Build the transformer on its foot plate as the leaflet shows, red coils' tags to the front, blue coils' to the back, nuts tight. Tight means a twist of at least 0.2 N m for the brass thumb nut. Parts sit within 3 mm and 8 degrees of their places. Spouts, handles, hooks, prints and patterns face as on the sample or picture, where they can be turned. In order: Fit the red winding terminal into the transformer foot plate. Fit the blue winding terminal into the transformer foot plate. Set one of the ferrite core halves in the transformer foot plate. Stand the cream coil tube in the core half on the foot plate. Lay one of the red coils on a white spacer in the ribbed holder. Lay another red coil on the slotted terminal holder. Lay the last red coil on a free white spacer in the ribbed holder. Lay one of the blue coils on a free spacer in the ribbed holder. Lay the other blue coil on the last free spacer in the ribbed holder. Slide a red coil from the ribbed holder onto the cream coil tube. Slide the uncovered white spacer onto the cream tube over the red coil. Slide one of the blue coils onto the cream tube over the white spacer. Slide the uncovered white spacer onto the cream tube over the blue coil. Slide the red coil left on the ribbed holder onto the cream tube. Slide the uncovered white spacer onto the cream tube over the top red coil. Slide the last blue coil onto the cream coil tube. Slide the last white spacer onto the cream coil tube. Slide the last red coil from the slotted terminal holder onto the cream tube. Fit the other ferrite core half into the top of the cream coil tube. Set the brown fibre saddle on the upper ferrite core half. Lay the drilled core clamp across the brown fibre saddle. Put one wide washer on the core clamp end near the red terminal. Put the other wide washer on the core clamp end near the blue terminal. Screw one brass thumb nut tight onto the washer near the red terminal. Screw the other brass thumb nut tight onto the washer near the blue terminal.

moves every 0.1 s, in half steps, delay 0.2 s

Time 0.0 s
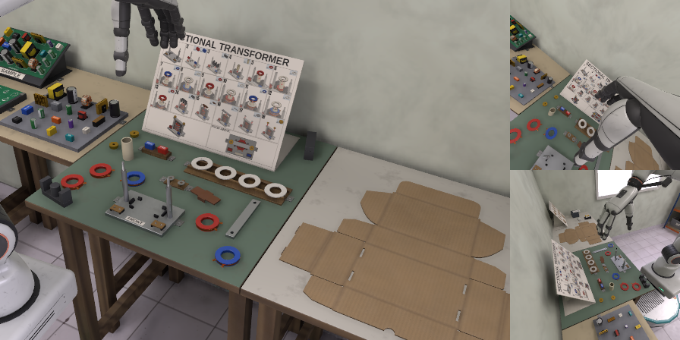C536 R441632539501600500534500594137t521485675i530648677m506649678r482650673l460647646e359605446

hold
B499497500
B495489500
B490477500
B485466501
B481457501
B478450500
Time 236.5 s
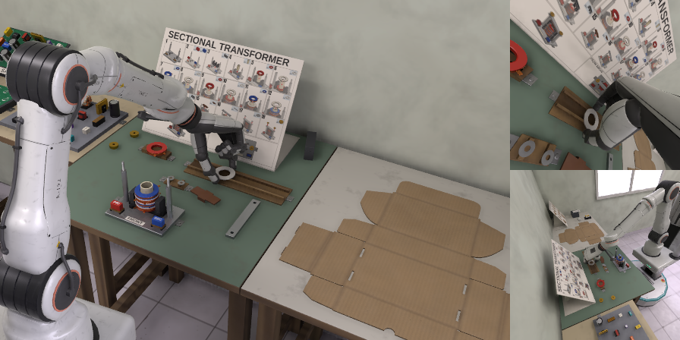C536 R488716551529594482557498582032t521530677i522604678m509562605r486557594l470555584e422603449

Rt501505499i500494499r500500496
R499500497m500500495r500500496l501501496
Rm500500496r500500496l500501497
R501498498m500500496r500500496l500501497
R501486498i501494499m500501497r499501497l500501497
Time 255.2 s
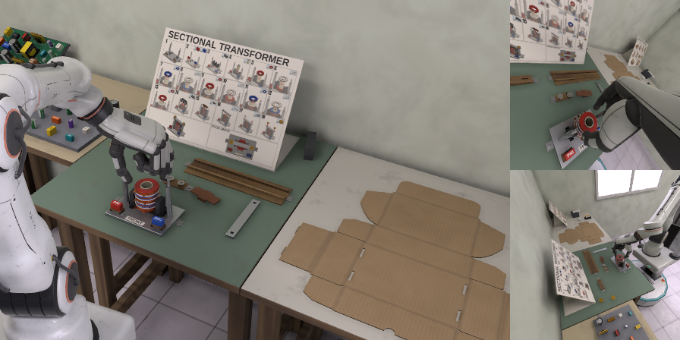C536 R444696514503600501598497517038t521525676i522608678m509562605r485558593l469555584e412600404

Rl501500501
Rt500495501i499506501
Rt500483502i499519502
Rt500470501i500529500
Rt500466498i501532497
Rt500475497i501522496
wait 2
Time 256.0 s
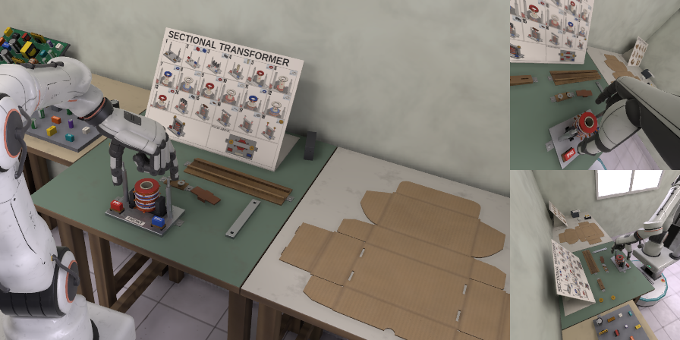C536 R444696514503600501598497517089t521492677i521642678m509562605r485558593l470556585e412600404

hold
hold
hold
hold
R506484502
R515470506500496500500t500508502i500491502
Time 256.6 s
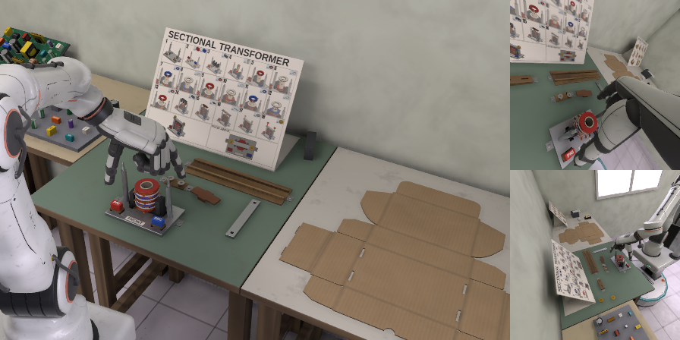C536 R444696514503600501598497517100t521484675i522648676m509562605r485558593l470556585e412600404

R542476519501486498500t500514502i500485502
R569490533501478498500t500516501i500483501
R585498542501474498500t500512500i500487500
R590498544501472496500t500509500i500490500
R593498543502472494500t500505500
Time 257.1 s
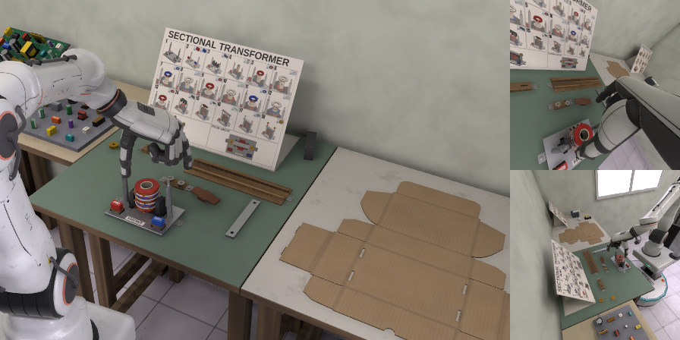C536 R456692519503600501596497529076t521500677i522631678m509562605r485558593l470556585e409600406

R593498543504472495500t500505500
R593498543506472496500t500504500
R592498544507472494500t500499500
R590498544505472493500t500503500i500495500m500500499l500500499
R591498542504472495500t500501500i500499500m500500501l501500500
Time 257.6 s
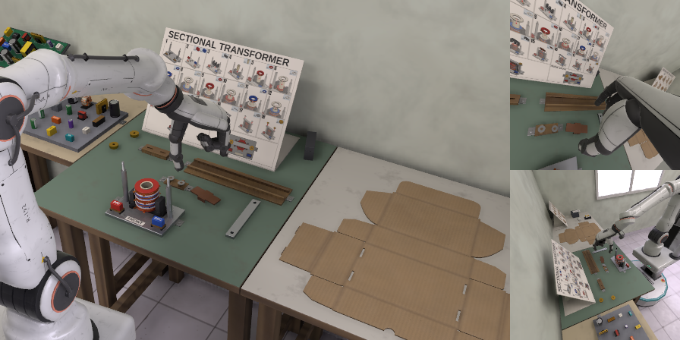C536 R481691531504600503584495554064t521508677i522624678m509562605r485558593l470556585e411599420

R594498541506472496500t500503500i500497500m500500499
R588498539506474496500t500501500i500502500m500500501
R587498540506474496500
R585500540506474496500
R587500542506474496500
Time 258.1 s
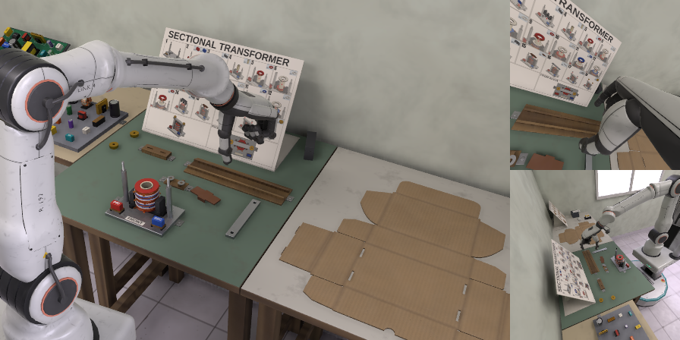C536 R506691543506600506567492574061t521510677i522621678m509562605r485558593l470556585e423600436

R586498550508472497500
R580498559507472498500
R575500566505472498500
R567500576505472498500
R559500581507474498500
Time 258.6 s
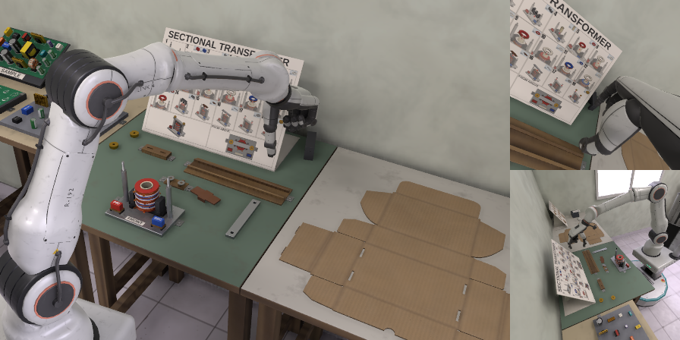C536 R529691557505599510545489589061t521510677i522622678m509562606r485558593l470556585e444610452

R548502576507478498500
R540504569507480498500
R535508565507480498500
R526526553504484500500
R518552541504488500500
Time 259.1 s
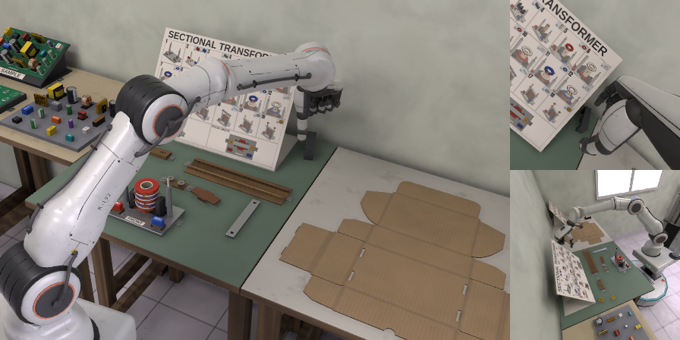C536 R544692577504599513523486596061t521510677i522622678m509562606r485558593l470556585e463631468

R510554525
R503540510
R499522502
R498512499
R498506499
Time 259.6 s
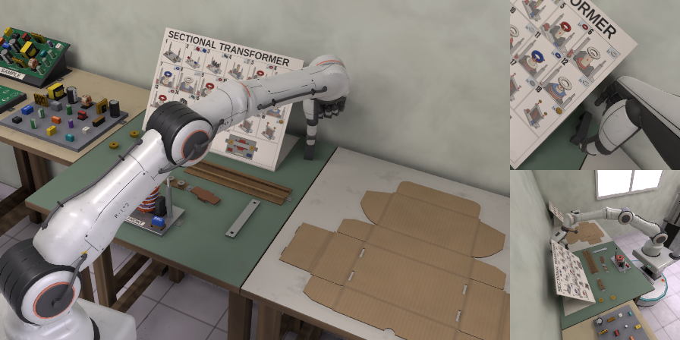C536 R548703584503599515516485598061t521510677i522622678m509562606r485558593l470556585e469642473

hold
hold
hold
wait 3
R494496498
hold
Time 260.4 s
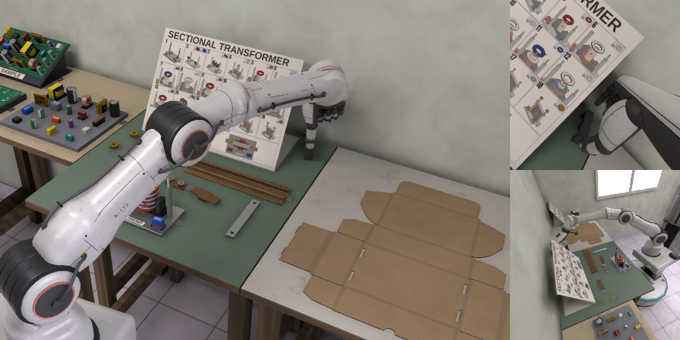C536 R548704585503599515516484597061t521510677i522622678m509562606r485558593l470556585e469641473

hold
hold
R497510497500498500500
R498522495
R497530497
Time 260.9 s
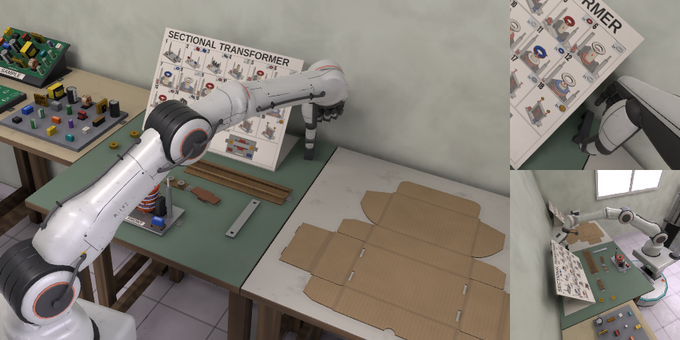C536 R547705584503599515516484598061t521510677i522622678m509562606r485558593l470556585e468641473

R499530497501500498500
R498522499
R498514499
R496506499
hold
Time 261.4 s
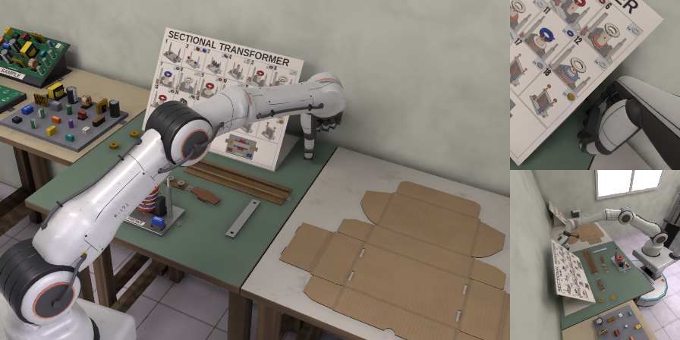C536 R547712584503599516515484598061t521510677i522622678m509562606r485558593l470556585e469641473

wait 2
Rt500502500i500498500
Rt500504500i500495500
Rt500504500
Rt500504500i499500500
Rt500504500i500502500
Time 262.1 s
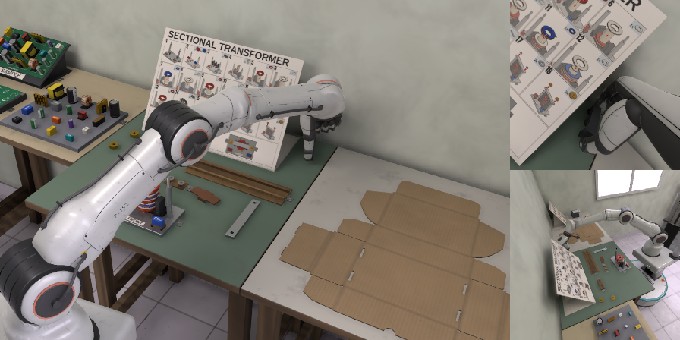C536 R547713584503599516515484598057t521513677i522619678m509562606r485558593l470556585e468641473

Rt500504500
Rt500503500i500495500m500500499
Rt501511499i501486499m500500496r500500497l500500497
Rt501519498i502478498m500499495r500500496l500500496
Rt501522498i502478498m500500495r500500496l501500496
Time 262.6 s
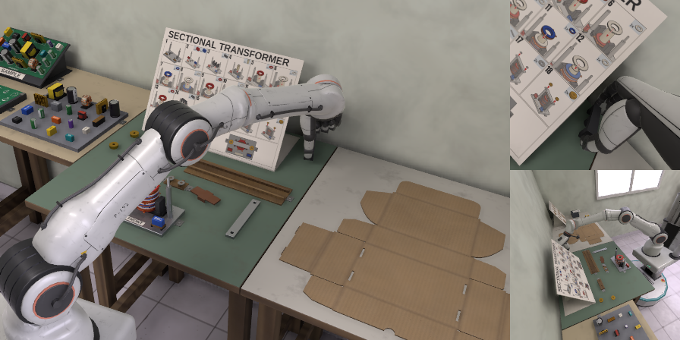C536 R547713584503599516515484598053t522516677i521618678m509562605r485558593l470556584e468641473

Rt501525497i502476498m500500495r500500496l501501496
Rm500500495r500501496l501501496
Rm500500496r500501496
Rm500500496r500501496l500501497
R499494497m500500496r500501496l500501497
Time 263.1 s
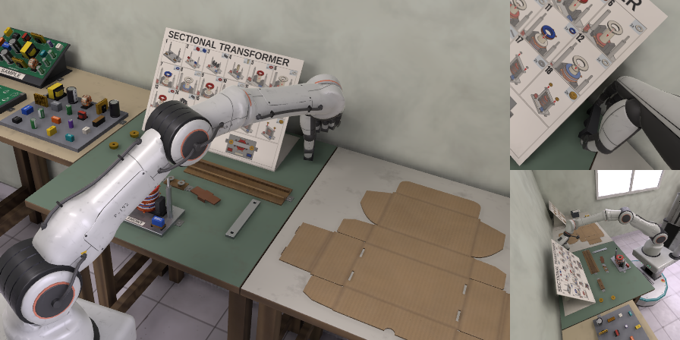C536 R547713584503599515515484598051t522517677i522617678m509562596r486558586l470557578e468641473

R499484497i501476497m500500496r500501496l500501497
R498472495m500501496r500501496l500501497
R489468479500508500500
R479472455500514500500m500502498r499502498l500501498
R471480437500520500500
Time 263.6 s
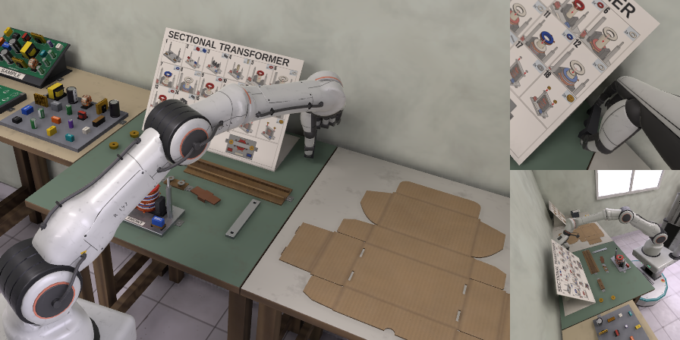C536 R546709582504599515518484597052t522517677i521617678m509563590r486559580l469559573e467637471

R466488422500524500500
R461496414500528500500
R458496409498530499500
R455496407497530501500
R450496408497532501500
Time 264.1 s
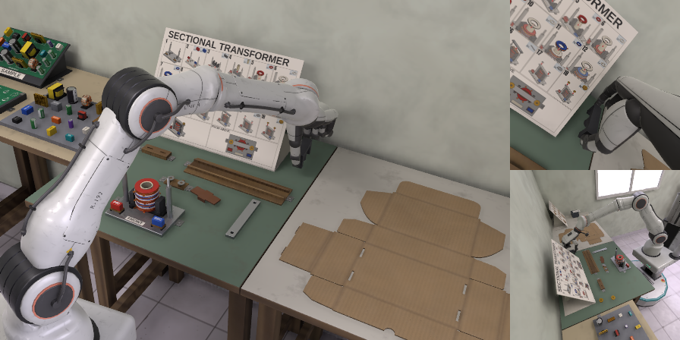C536 R537707561508598516540482590052t522517677i521617678m509564589r485560580l469559572e450615455

R447496415496530500500
R448496428496526500500
R451496438496524500500
R458498449497520501500
R462496459497516501500
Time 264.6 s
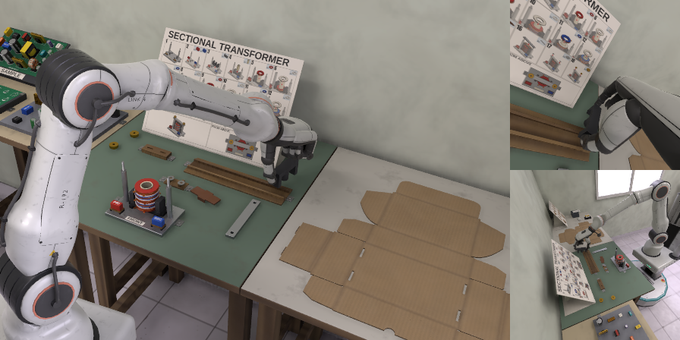C536 R524706540511598513564483575052t522517677i521617678m509564589r485560580l469559572e431603440

R464498465495514502500
R466496467496514500500
R466496467497516501500
R462496470497516501500
R461496472497516501500
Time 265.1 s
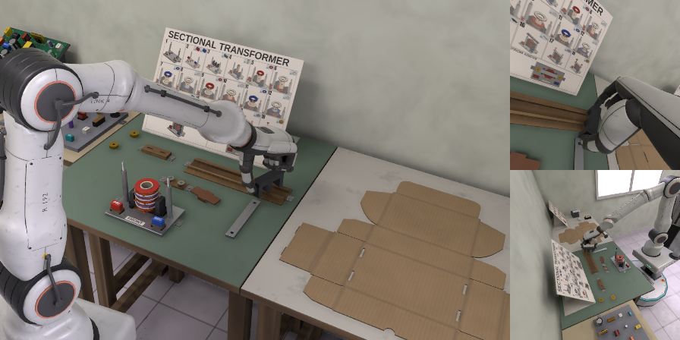C536 R513706529512599511575483565052t522517677i521617678m509564589r485560580l469559572e421600432

R460496471498516499500
R449496465498520499500
R428496455497526501500
R417496448498530499500
R418496447498530499500
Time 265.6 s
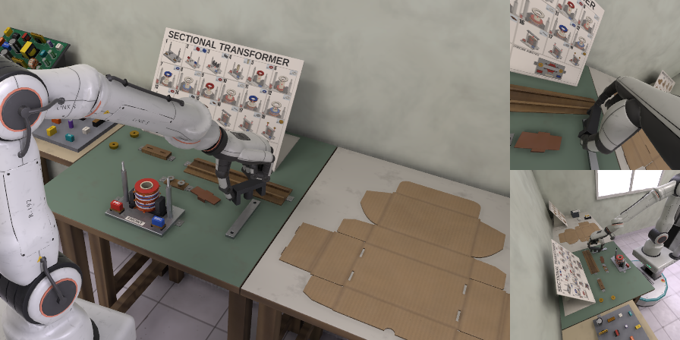C536 R499706520514599508585484549052t522517677i521617678m509564589r485560580l469559572e411599420

R435506458499524502500
R459518473497514503500
R479524488497508503500
R494520498
R500512500
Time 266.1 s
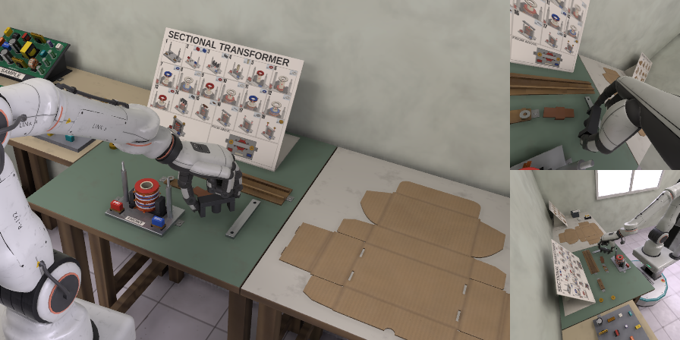C536 R484709510516599506593483532052t522517677i521617678m509564589r485560580l469559572e406600410

hold
hold
hold
R500498500
hold
hold
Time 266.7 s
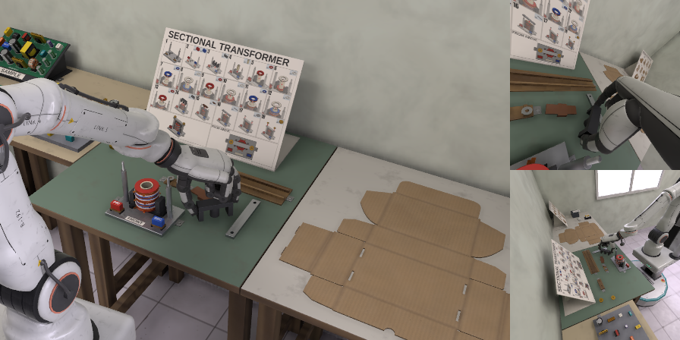C536 R484711510515599505593484532052t522517677i521617678m509564589r485560580l469559572e407599411

hold
Rt500524497m500500499
R502498501
R502500501
hold
R501498498
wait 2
R500500500
R499504502499500502500
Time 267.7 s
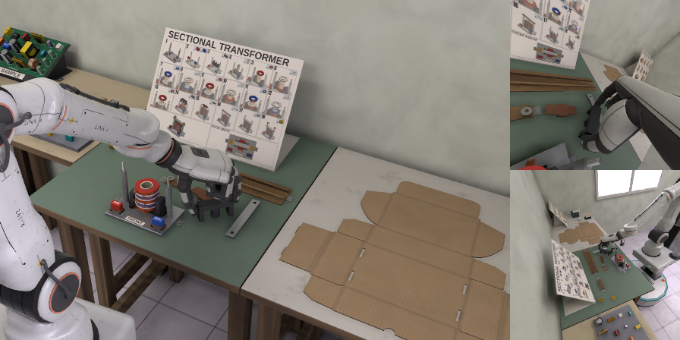C536 R484711510515599506593484532052t521517677i521617678m509564589r485560580l469559572e407599412

R499506502
R502508501
hold
R500500500500502500500
hold
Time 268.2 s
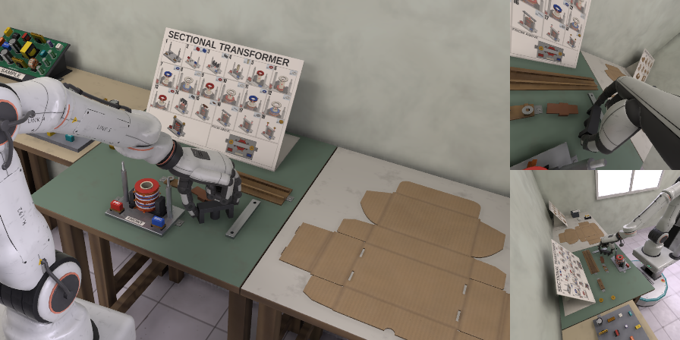C536 R484713511514599505593485532052t521517677i521617678m509564589r485560580l469559572e408599413

hold
Rt501523497i502478498
R501500498t500511499i501489499
Rt500499500i500501500
hold
Rt500499500i500502500
Rt500499500i500502500
R500500500t500497500i500503500
Rt500493500i500506500m500498507r500497504l500499502
Rt500494500i500504500m500499508r500497509l501497508
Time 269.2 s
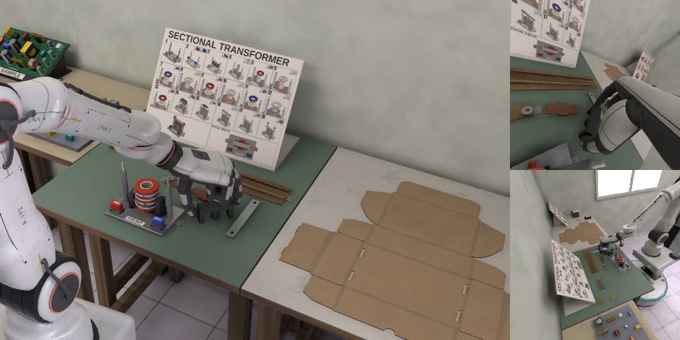C536 R484713510514599505594485532057t521514677i521620678m509564589r485560580l469559572e408599414

Rt500497500m500501510l501498506
Rm500500509r500499504l502497505
R500492500m500499507r500500503l501498504
R498482499m500499505r500501504l501498504
R498476499r500501504
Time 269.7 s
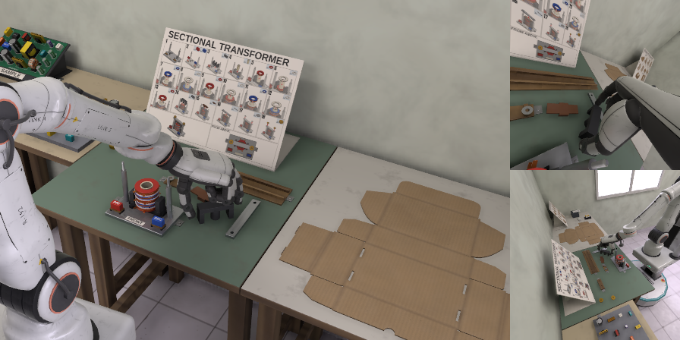C536 R484713510514599505594485532064t521509677i521624678m509562602r486557588l470555580e408599413

R501478498m500500502r500500503l501500502
R503484499r500499502l500501502
R502490501
R500494500r500500501
hold
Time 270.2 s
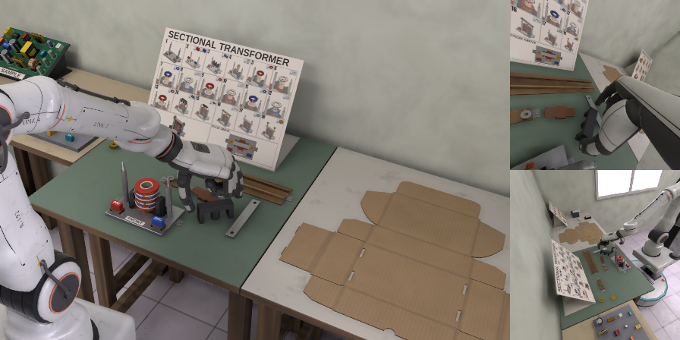C536 R484708510514599505594485532064t521509677i521624678m509562605r486557593l470555584e406600411

hold
R500498500
R500486500500502500500
R500476500499508502500t500503500i500496500
R500480500497520501500t500508500i500491500
R499490502496530500500t501512499i500487496
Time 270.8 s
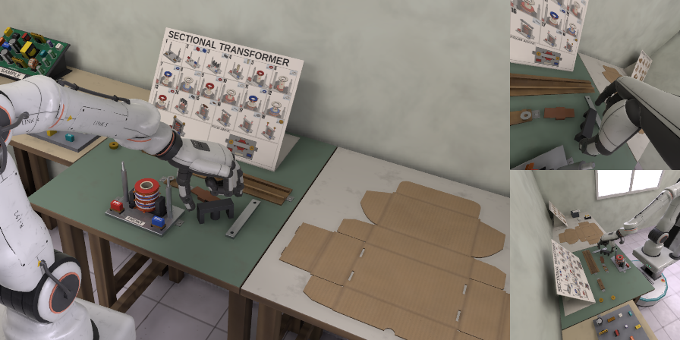C536 R484706510514599505594485530063t521509677i521624678m509562605r486557594l469555585e406600410

R499498502495534502500t500511496i500487491
R502502501497536503500t500510491i501488482
R502504501497536503500t501510483i502489483
R502504501494536504500i502490489
R502504501494538504500i501497496
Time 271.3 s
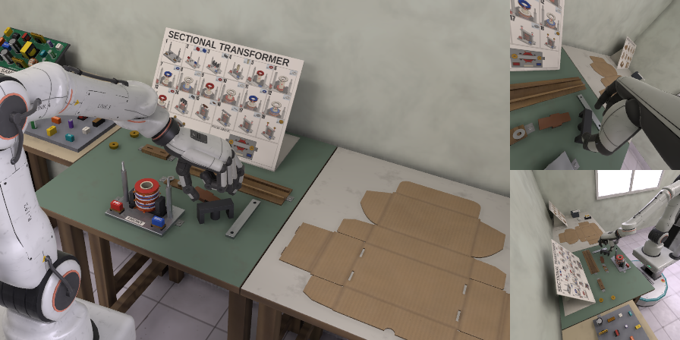C536 R484704510513599499599487502037t521525670i522604664m509562605r486557594l469555585e411599420

R500504500496536505500t501505494i500498499
R500504500497536503500i500497500
R502502501497536503500
R502502501496536505500
R503504499498536506500t500502500
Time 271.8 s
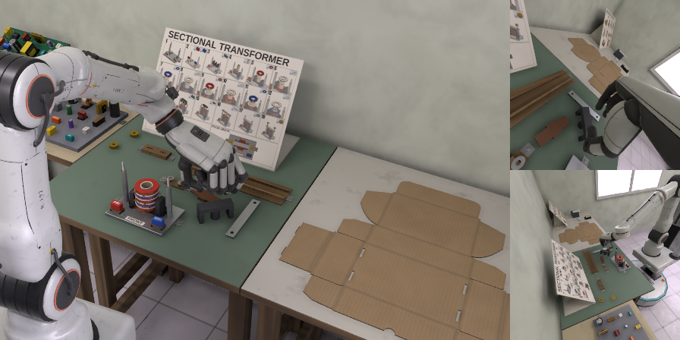C536 R484705510507599492594490467024t523534655i524596657m509562605r486557594l469555585e416600435

R503504499498536506500i500499499
R503502499498536506500t501504499i501496499m500500499r500500499l501500499
R503502499499536504500t501502500i500499500m499500500r501500500l501500500
R503504499499536504500t500503499i500498499m500500499r500500499
R501504498500536504500t500501500i499502500m500500501r500500501
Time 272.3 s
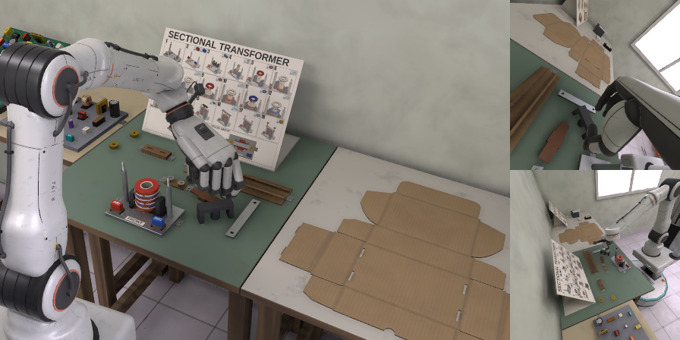C536 R484706510499599489577494437019t524537655i524593656m509562605r486557593l470555584e422603447

R501502498500536506500i500501500
R501502496500536506500
R501504496500534504500
R501502496500532504500
R501502496500528504500
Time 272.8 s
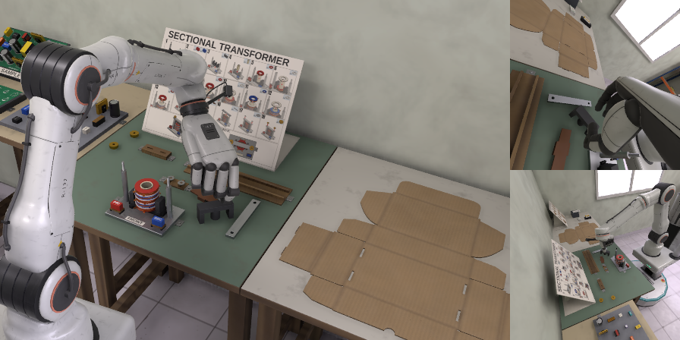C536 R484707510491599491551497414018t524539654i524594656m509562606r486557594l470555585e428607455

R501508496501520503500
R501512498501512503500
R499512497499506502500
R501508498
R501504498
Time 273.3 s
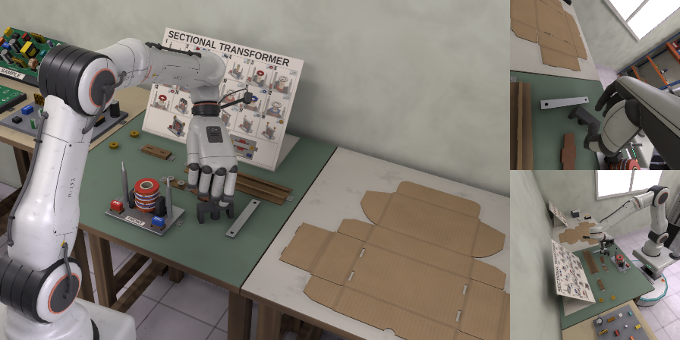C536 R484709510487599494533499406018t524539654i524594656m509562606r486557594l470555585e431609459

hold
hold
hold
hold
R499512497501500498500
R499526497
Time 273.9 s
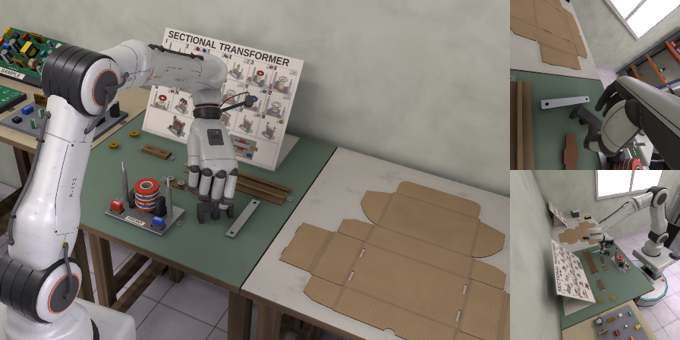C536 R484710510487599494532498405018t524539654i524594656m509562606r486557594l470555585e431609459

R499528497
R499518497
R499508497
hold
hold
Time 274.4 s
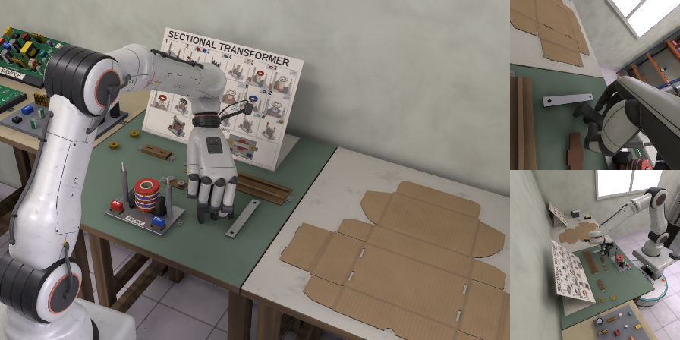C536 R484716510488599494532498405018t524539654i524594656m509562606r486557594l470555585e432610460

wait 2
Rt500505500i500495500
hold
Ri500495500
Ri501495500
Rt500501500i500499500
Rt500502500
Rt500501499i500497498m500500499r500500499
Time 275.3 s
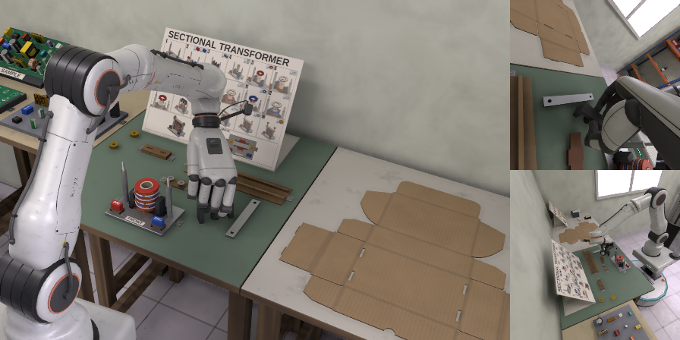C536 R484716510488599494532498405011t524544655i525589657m509562606r486557594l470555585e432610460

Rt501505497i501491496m500500496r500500496l500501497
Rt501510495i502487494m500499495l501500496
Rt501511496i502488495m500500495r500500496l501501496
Rt501513495i502488495m500500495r500500496l501501496
Rm500500495r500500496
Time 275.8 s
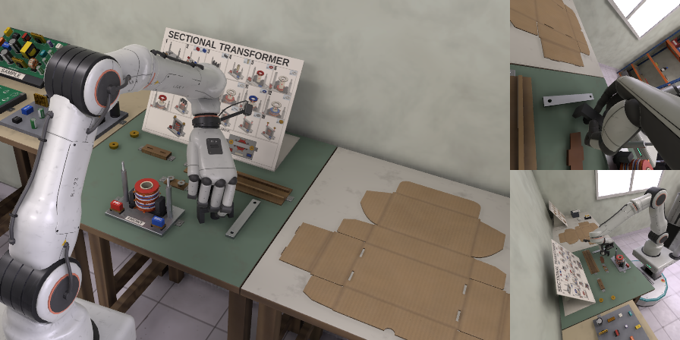C536 R484716510488599494532498405008t524544654i525586656m509561601r486557590l470556581e432610460

Rm500500496r500501496l500501497
Rm500500496r500501496l500501497
R501490498m500500496r500501496l500501497
R499476497m500500496r499501496l500501497
R490458505501506498500
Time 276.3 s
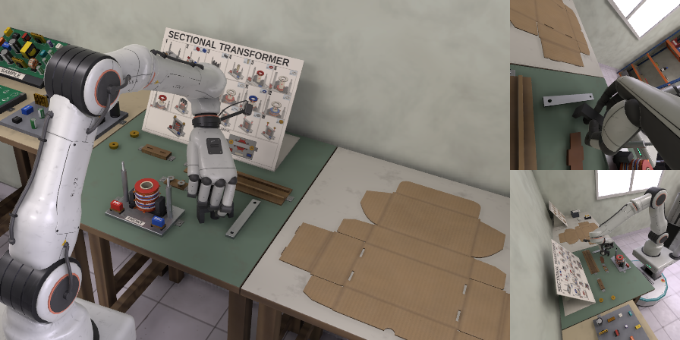C536 R484715510488599494532498405008t524545654i525586656m509562594r486558584l470558576e432610460

R475442514500514500500m500501497r499501497l500501498
R461438523500524500500
R447448531500532500500t502512495i502487494m500502498r500502498l500501498
R439460534499534502500
R439466536499536502500
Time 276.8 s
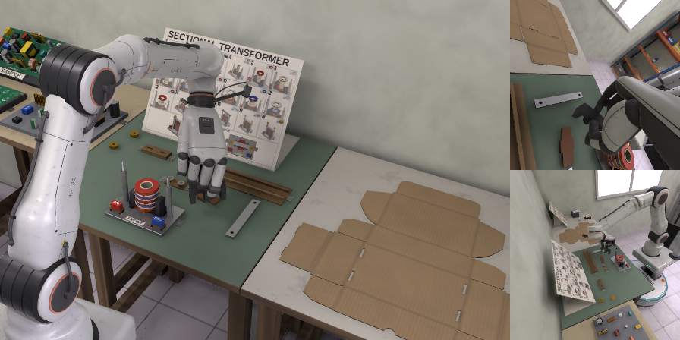C536 R476702515488599496516498401009t524545654i525586656m509563589r486559580l469559573e430609460

R437466536499536502500
R438466534501536503500
R436464520501536503500
R434464500501536503500
R434468472501534503500
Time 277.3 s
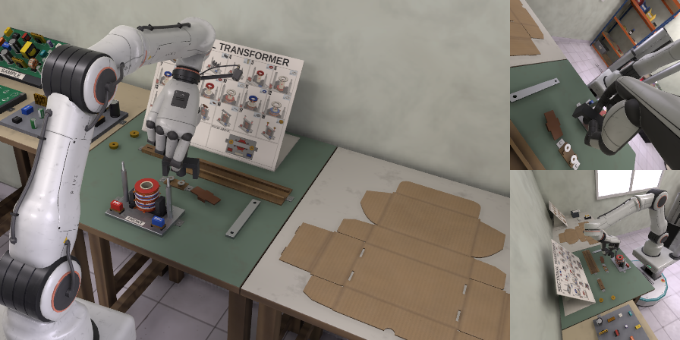C536 R459693524487599500482498402009t525545654i525586656m509564589r486560580l469560572e429611464

R436472445501532503500
R447490443501526503500
R470518462499516502500
R488532482499508504500
R497526492
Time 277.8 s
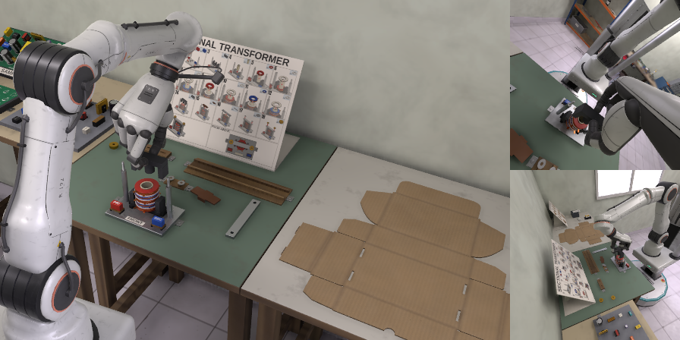C536 R444690514488599505457499410009t525545654i525586656m509564589r486560580l469560572e423604451

R500512496
hold
R501498498
hold
hold
hold
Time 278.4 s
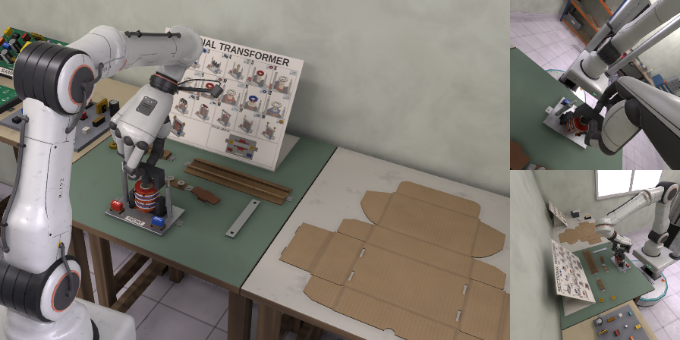C536 R444694514486599505456498410009t525545654i525586656m509564589r486560580l469560572e424604451

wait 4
R500496496
hold
hold
hold
R500500496499500497500
R498504493500500496500
R498506495
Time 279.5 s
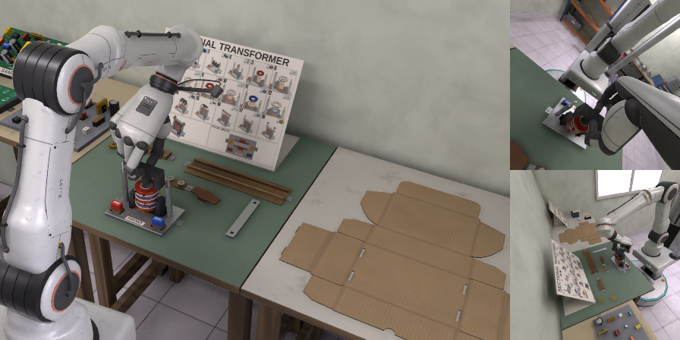C536 R444694513487599505456498410009t525545654i525586656m509564589r486560580l469560572e424604451

R499508497
R501512498
R501514498
R499520497
R501524498
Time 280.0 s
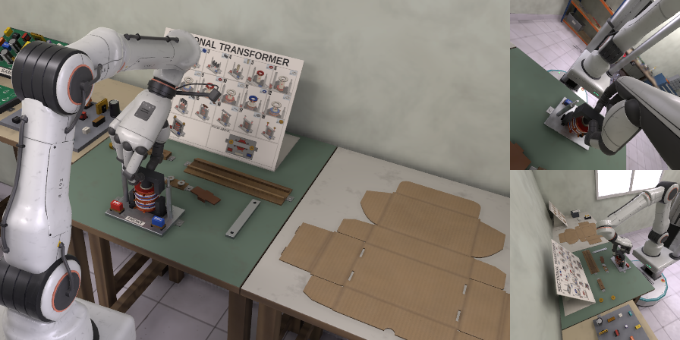C536 R443698513488599504456499410009t525545654i525586656m509564589r486560580l469560572e424604451

R501520498
R499510497
R499504497
hold
hold
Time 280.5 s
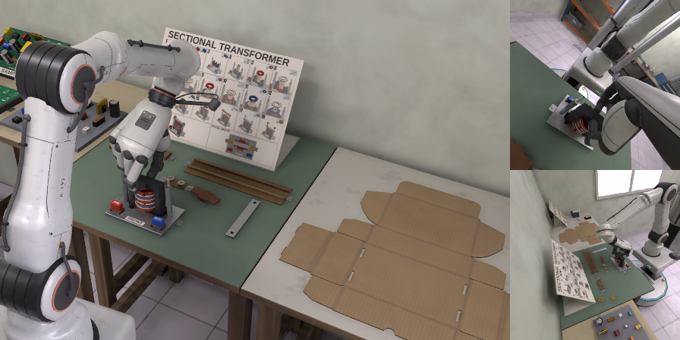C536 R443703513488599505456499410009t525545654i525586656m509564589r486560580l469560572e424605452

Rt500506498i501494498
Rt500499500i500499500
Ri500501500
R501500498t500499500i500502500
Rt500499500i500502500
Rt500497500i500503500
Rt500496500i499503500
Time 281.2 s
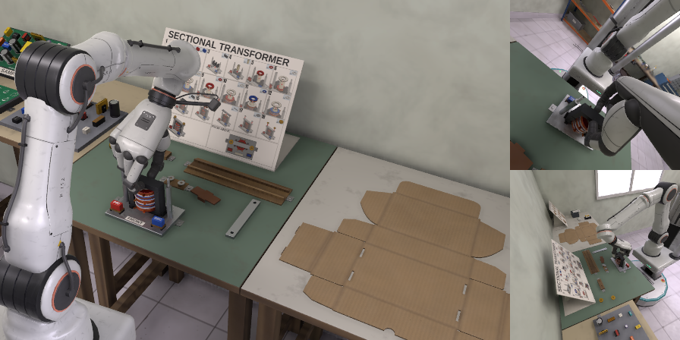C536 R443703513488599505456499410013t524542654i525588657m509564589r486560580l469560572e424605452

Rm500500501r500500501l500500501
Rt500499500i499502500m500499507r500497504l500499502
Rt500501500i500502500m500497510r500498509l501497507
R499492497m500498511r500498507l502495507
R499480497m500500509l501498507
